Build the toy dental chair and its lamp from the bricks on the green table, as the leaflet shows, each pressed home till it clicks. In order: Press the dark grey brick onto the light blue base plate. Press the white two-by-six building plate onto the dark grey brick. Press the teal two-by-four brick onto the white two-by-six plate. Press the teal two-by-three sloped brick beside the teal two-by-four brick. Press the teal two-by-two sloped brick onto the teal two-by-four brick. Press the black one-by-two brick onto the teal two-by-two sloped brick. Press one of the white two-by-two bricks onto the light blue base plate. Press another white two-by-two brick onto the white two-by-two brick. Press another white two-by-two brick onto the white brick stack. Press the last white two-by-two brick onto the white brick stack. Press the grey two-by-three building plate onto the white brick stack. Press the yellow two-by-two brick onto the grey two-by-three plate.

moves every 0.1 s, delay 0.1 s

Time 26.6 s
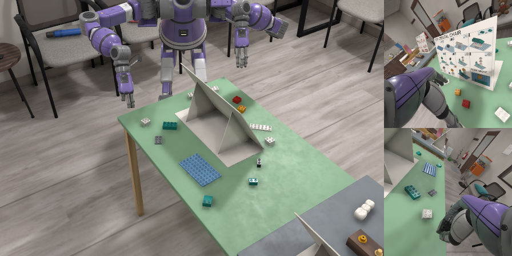C540 R431771616500600500520500402026t516525624i523565626m507565625r490543556e378716697 L553742662500600500495500600096t515512623i521394624m504394625r488393622e606733721

B524470544
B522472540
B520475537
B517478532
B514482526
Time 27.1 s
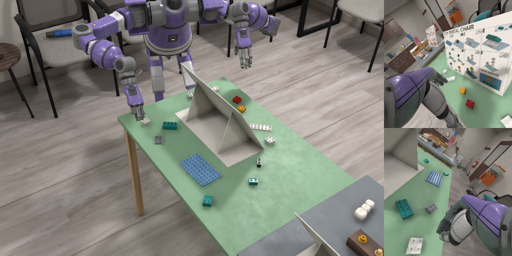C540 R443771594500600500536500407026t516525624i523565626m507565625r490543556e377716665 L555742660500600500478500598096t515512623i521394624m504394625r488393622e598733727

B511486522
B508489517
B506493511
hold
hold
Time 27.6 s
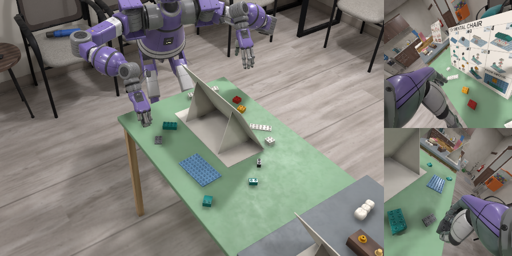C540 R450771585500600500543500410026t516525624i523565626m507565625r490543556e379716651 L557742660500600500471500596096t515512623i521394624m504394625r488393622e594733730

hold
hold
hold
Rt502534486i498481493
hold
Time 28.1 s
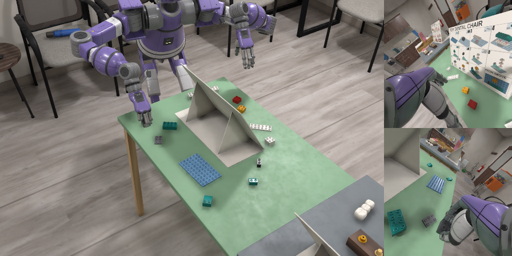C540 R450771585500600500543500410026t516525624i523565626m507565625r490543556e379716651 L557742660500600500471500596096t515512623i521394624m504394625r488393622e594733730

hold
B501499501
B503496506
B507491513
B511486521
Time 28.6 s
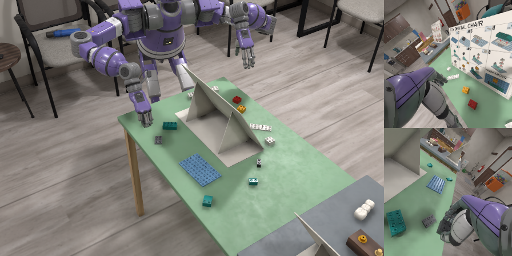C540 R451771584500600500544500410026t515525624i525564626m507566625r490543556e379716650 L557742660500600500470500595096t515512623i521394624m504394625r488393622e594733730

B515481529
B519476536
B522473541
B524471544
B526468549
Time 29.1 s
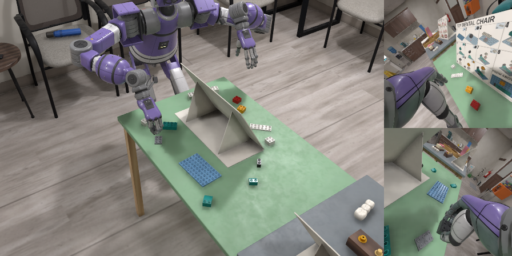C540 R463771571500600500554500416026t515525624i525564626m507566625r490543556e384716628 L559742659500600500459500591096t515512623i521394624m504394625r488393622e588733733

B528466552
Rt505534487i497482493 B528466552
B528466552
B527467551
B526468549
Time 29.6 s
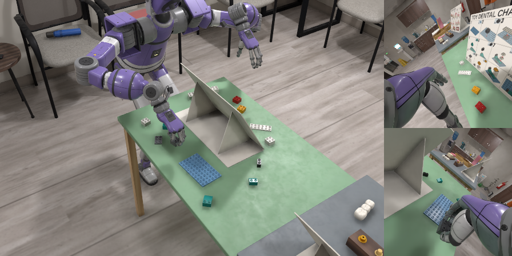C540 R486771554500600500569500428026t515525624i525564626m507566625r490543556e397716594 L563742658500600500442500581096t515512623i521394624m504394625r488393622e576733737

B525470546
B521474540
B519477536
B515481529
B511485522
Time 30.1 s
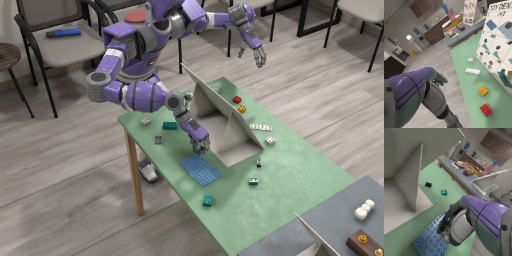C540 R507771542500600500580500441026t516525624i525564625m507566625r490543556e413716568 L566742659500600500429500571096t515512623i521394624m504394625r488393622e566733738

B507491514
B503496506
hold
hold
hold
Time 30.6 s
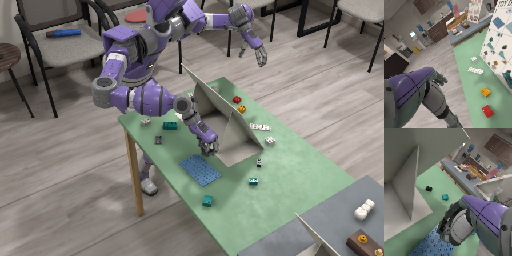C540 R514771540500600500583500444026t516525624i525564625m507566625r490543556e419716561 L567742659500600500426500567096t515512623i521394624m504394625r488393622e564733738

hold
R500503500500492500500
R500506501500484500500
R499507500500481500500
R499506500500481500500
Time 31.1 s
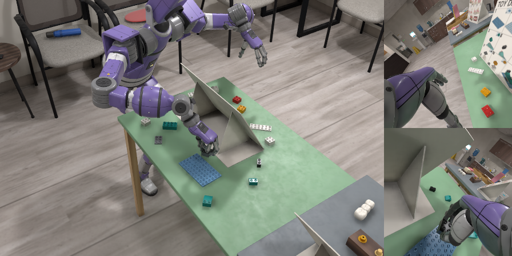C540 R514772540500600500589500455026t516525624i525564625m507566625r490543556e418717561 L567742659500600500426500567096t515512623i521394624m504394625r488393622e564733738

R499507500500481500500
R500507500500482500500
R500506501500482500500
R499507501500481500500
R500507500500481500500
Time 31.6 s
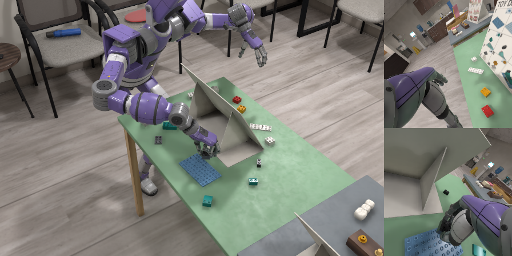C540 R513776541500600500599500489026t516525624i525564625m507566625r490543556e418720561 L567742659500600500426500567096t515512623i521394624m504394625r488393622e564733738

R500507500501481500500t506534487m498485494
R500506501500481500500e509504500
R499507501500481500500e510504500
R499507500500481500500e513506500
R500507500500481500500
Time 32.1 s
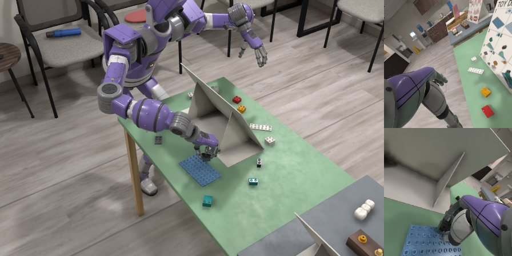C540 R513780541500600500597500525026t517524624i525565626m506565625r490543556e423723560 L567742659500600500426500567096t515512623i521394624m504394625r488393622e564733738

R500506500500482500500
R499507501500482500500t503535487
R500508500500485500500
R500509500500489501500
R500506500
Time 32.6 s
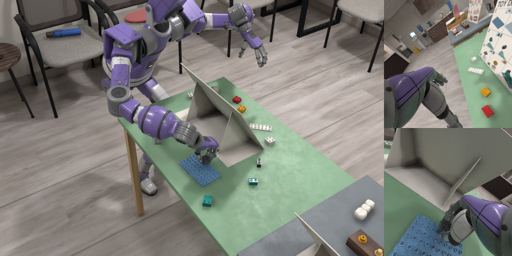C540 R513784541500600500583500556026t517524624i525565626m506565625r490543556e432727561 L567742659500600500426500567096t515512623i521394624m504394625r488393622e564733738

R500504500
R500502500
R500502500t502535487
hold
R500501500
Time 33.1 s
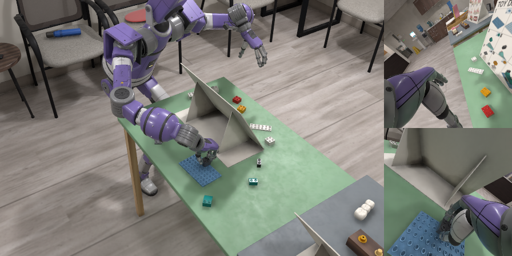C540 R513786541500600500581500559026t517524624i525565626m506565625r490543556e434728561 L567742659500600500426500567096t515512623i521394624m504394625r488393622e564733738

hold
hold
hold
R501501500499499499500
R502502499
R502502499
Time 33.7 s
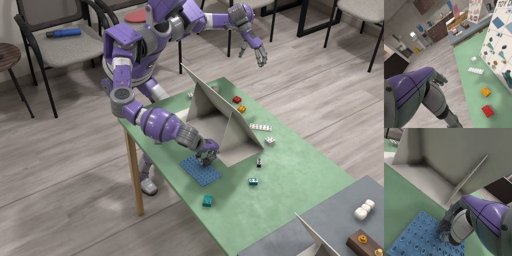C540 R513787541500600499580500560026t516524624i525565625m506565625r490543556e434728561 L567742659500600500426500567096t515512623i521394624m504394625r488393622e564733738

R501502500
R500502500
R500503500
R500504500
R500505500
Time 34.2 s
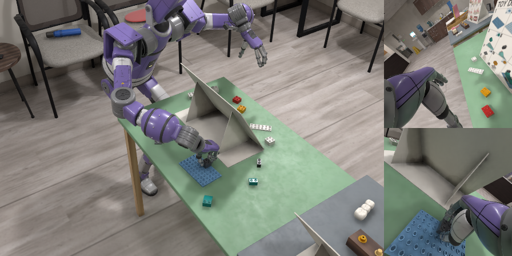C540 R514788541500600499580500560026t516524624i525565625m506565625r490543556e435729561 L567742659500600500426500567096t515512623i521394624m504394625r488393622e564733738

R499508500
R499510500
R499510500
R498510500
hold
hold
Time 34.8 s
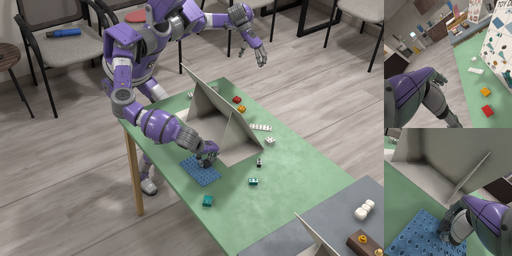C540 R514789541501600499580500560025t516524624i525564625m506565625r490543556e434730561 L567742659500600500426500567096t515512623i521394624m504394625r488393622e564733738

R499505500
R500502500
R500501500
Rt502534487
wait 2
Lm500501500
Li498500500m500515500r500508501
Li496500500m500547485r500538496
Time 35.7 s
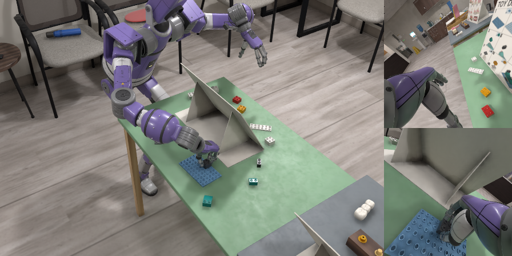C540 R514788541500600499580500560026t516524624i525564625m506565625r490543556e435730561 L567742659500600500426500567096t515512623i521394624m504394625r488393622e564733738

Li495500500m501555465r502563471
Lm502541453r502553450
Li498500500m502517465r503526455
Lr501504474
hold
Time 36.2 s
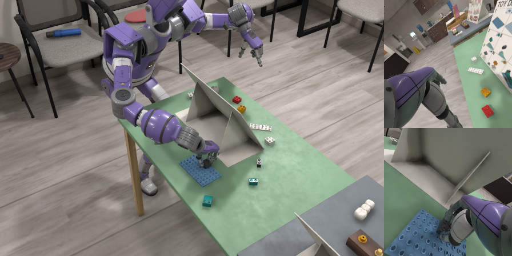C540 R514788541500600499580500560026t516524624i525564625m506565625r490543556e435730561 L567742659500600500426500567071t515512623i516396624m506456579r490460576e564733738

Lr500499495
Rt500518495i498491497m500493497 L501503496500502500500t500495501i500505501
R500501500t501500500i500499500m500499500 L502509489500506500500t500489501i500511501r500500499
R500500500t500499500i500501500m500501500 L503517479500510500500t500488501i500512501
Rt500499500i500501500m500501500 L505524470500514500500t500489499i500512495
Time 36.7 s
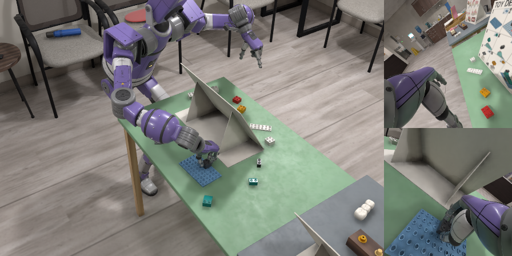C540 R514788541500600499580500560027t516523624i525565625m506566625r490543556e435730561 L568744657500600500429500570063t515507624i515401625m506457575r490460566e564734737

Rt500499500i500502500m500502500 L506527465500517500500t500490494i500513487
Rt500498500i500503500m500503500 L506529464500519500500t500488486i501513483
R499494500t499496500i500506500m500506500r500498504 L506528465499518500500t501489484i501510488
R498486500t499499500i499505500m500504500r500499505e496490498 L506529464499518499500t500493490i500503495
R489480501500504500500t499501500r500499505 L506529464499518499500t500495494i500502499
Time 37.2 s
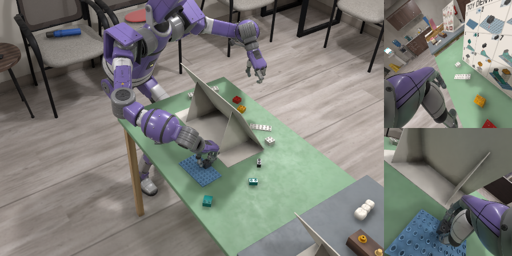C540 R514787541500600499580500560035t516520624i525570626m506570625r490543557e434729561 L571758638499600501455499589032t516487612i516423609m506457575r490460566e564744726

R475478504500511500500r500499505 L506528464499518500500t500497498i500502499m500500499
R463480506500516500500r500499504 L505528464499518500500t500500499i500501500
R458484506501517500500t500501500r500499504 L505528464499518499500t500499500
R457487506501517500500 L506529464499518499500
R457488507501517500500 L507528464499518500500
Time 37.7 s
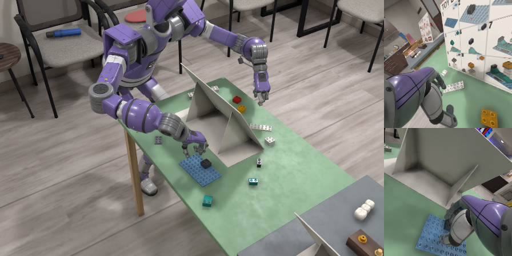C540 R499777543500600499591500541037t515521624i524573626m506572625r490541565e412723562 L574775618500600500488500599027t516483607i516425608m506457574r490460566e563752711

R457488507501517500500 L506526466499517500500
R456488506501517500500 L505526469500516499500
R459489506501516500500 L504521477500512499500
R464490506501514500500 L503516486499507500500
R471492505501511500500 L502510493
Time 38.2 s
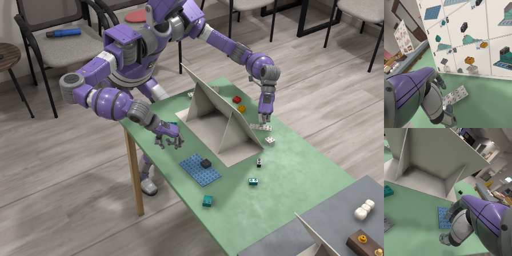C540 R475770547500600499600500510036t515521624i524573626m506572625r490540566e384719573 L577789601500600501518499598026t516482607i516425608m506457574r490460566e560754692

R479494503500508501500 L500506498
R488497501500505501500
hold
R500500500 L501500500
hold
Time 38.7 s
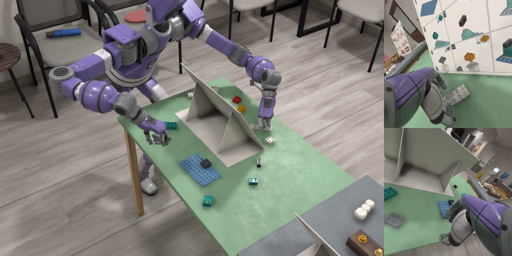C540 R465767548500600500600500496036t515521624i524573626m506572625r490540566e375717580 L577792600500600500521500598026t516482607i516425608m506457574r490460566e559755690

hold
hold
L501505500
L501510500
L501510500
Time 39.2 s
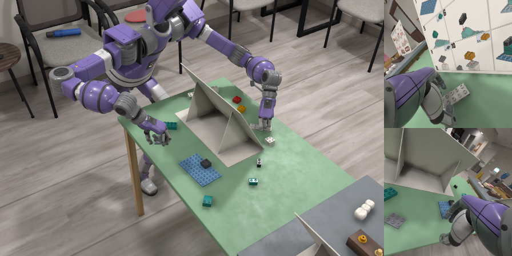C540 R465768548500600500600500496036t515521624i524573626m506572625r490540566e375717580 L577794600500600500520500598026t516482607i516425608m506457574r490460566e559755690

L500508500
L500506500
L500504500
hold
R500500500
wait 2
Lt501495500i501505501
hold
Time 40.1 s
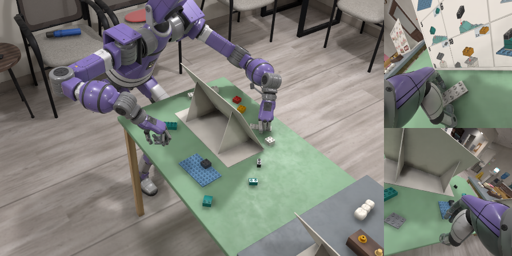C540 R465767548500600500600500496036t515521624i524573626m506572625r490540566e375717580 L577796599500600499521501598026t516482607i516425607m506457574r490460566e558756690

hold
L500501501i500505500
Li500505500
Lt500498500i500505500
Lt500500499i500501500
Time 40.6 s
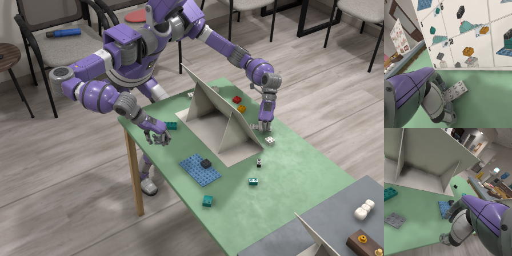C540 R465767548500600500600500496036t515521624i524573626m506572625r490540566e375717580 L577796599500600500520500598017t517477607i517432607m506457574r490460566e558756690

Lt500496499i501503499m500500499r500500498
Lt500493498i501507497m500500497r500500497
Lt500492498i501508497m500500497r500500497
L500501500t501491497i501510496m500500497r500500497
Lm500500497r500500497
Lt501491497m500500497r500500497
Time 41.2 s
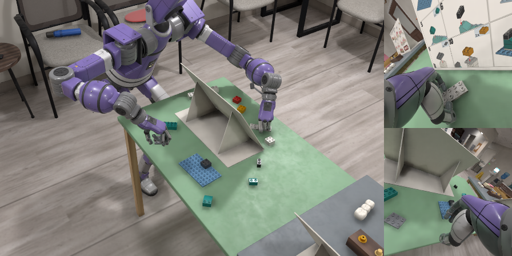C540 R465767548500600500600500496036t515521624i524573626m506572625r490540566e375717580 L577796600500600500520500598015t517475606i517433607m506457570r490460562e558756690

Lm500500497r500500497
hold
Li502510496m500500497r500499497
hold
hold
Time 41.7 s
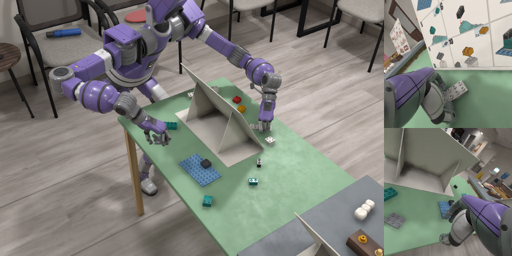C540 R465767548500600500600500496036t515521624i524573626m506572625r490540566e375717580 L577796600500600500521500598015t517475607i517433607m506457566r490459558e558756690

Lm500499498r500499499
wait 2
L500499500m500499499r500499499
L500496500
L500492499
L499488501
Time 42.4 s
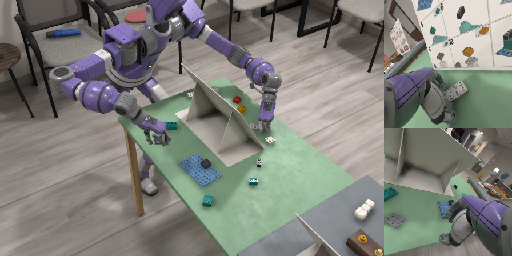C540 R465767548500600500600500496036t515521624i524573626m506572625r490540566e375717580 L577796600500600500520500598016t517475607i518433608m506455563r490457556e558756690

L498484503
L492481510500498500500
L483478521500495500500
L477478531500492500500e507499538
L474480534500491500500
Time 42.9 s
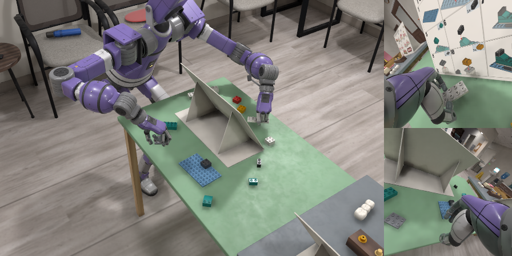C540 R465768548500600500600500496036t515521624i524573626m506572625r490540566e375717580 L573786604500600500517500599016t517475607i518433608m506455563r490457555e560755697

L472481536501491501500
L473482535501491501500
L473481535500491501500
L472481536500492501500
L475483532501493501500
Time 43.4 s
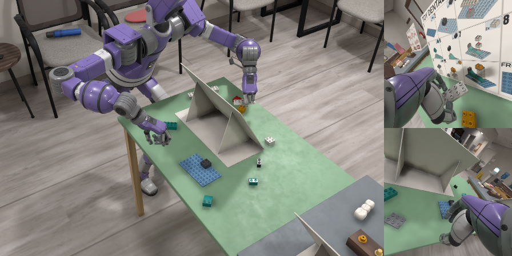C540 R465768548500600500600500496036t515521624i524573626m506572625r490540566e375717580 L559775624501600499499501600016t517475607i518433608m506455563r490457555e562753718

L479485527501493501500
L484489521501494501500
L489492515501496500500
L493495509
hold
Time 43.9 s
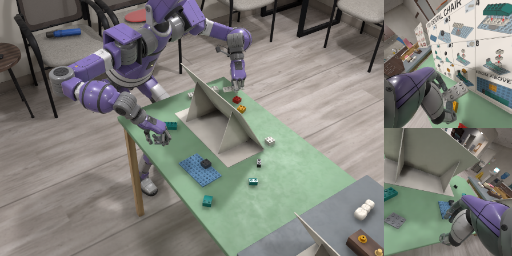C540 R465767548500600500600500496036t515521624i524573626m506572625r490540566e375717580 L548768637500600500487500599016t517475607i518433608m506455563r490457555e561750728

L500500500500500501500
hold
hold
B498499502
B492496510
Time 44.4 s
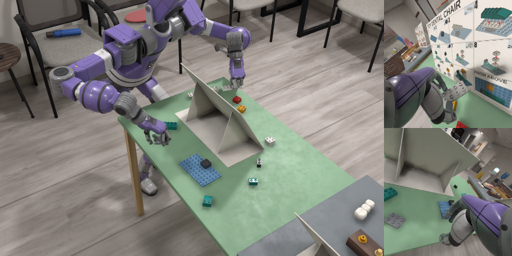C540 R465767548500600500600500496036t515521624i524573626m506572625r490540566e375717580 L548767638500600500487500599016t517475607i518433608m506455563r490457555e561749729

B484491520
L498499501 B476485531
B469480540
B462476549
B457472556
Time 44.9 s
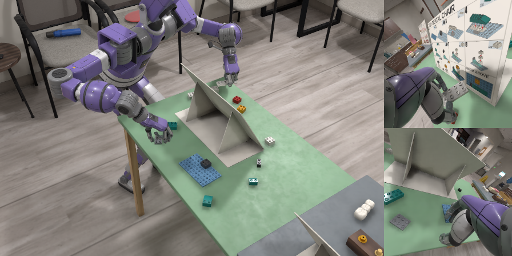C540 R466768553499600500600501505036t515521624i524573626m506572625r490540566e374717576 L540767650500600500478500598016t517475607i518433608m506455563r490457555e546749742

B453469562
B448465570
B446463573
B445463574
B444462574
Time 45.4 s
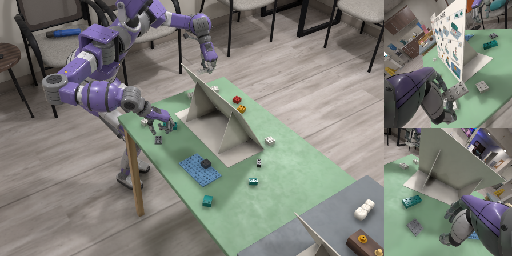C540 R467767566500600500596500530036t515521624i524573626m506572625r490540566e372717566 L515767679500600500455500589016t517475607i518433608m506455563r490457555e498749768

B444462574
B448465570
B451467566
B455470561
B460474553
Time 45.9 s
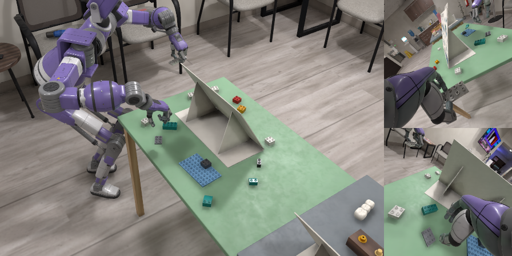C540 R464767580500600500584500555036t515521624i524573626m506572625r490540566e373717554 L480767701500600500432500573016t517475607i518433608m506455563r490457555e438749783

B465478546
B472482537
B480487527
B488493515
hold
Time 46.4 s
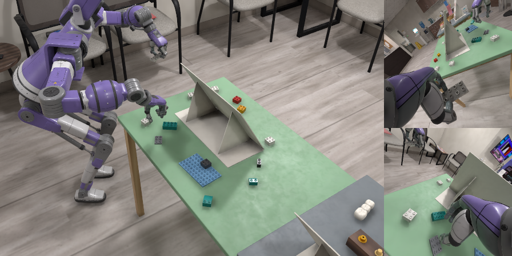C540 R461767587500600500574500567036t515521624i524573626m506572625r490540566e375717547 L456767709500600500421500562016t517475607i518433608m506455563r490457555e402749784

B500499501
B500496501
B500493501
B499490502
B499487503
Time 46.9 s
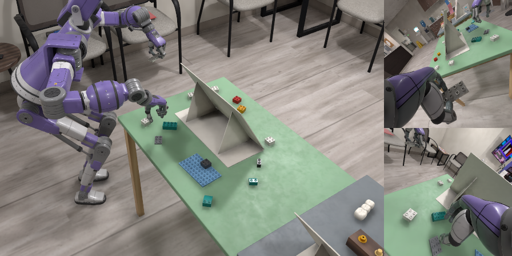C540 R461767587500600500573500568036t515521624i524573626m506572625r490540566e376717545 L455767709500600500420500561016t517475607i518433608m506455563r490457555e400749782

B499484503
B500482504
B500479504
B499477505
B499475505
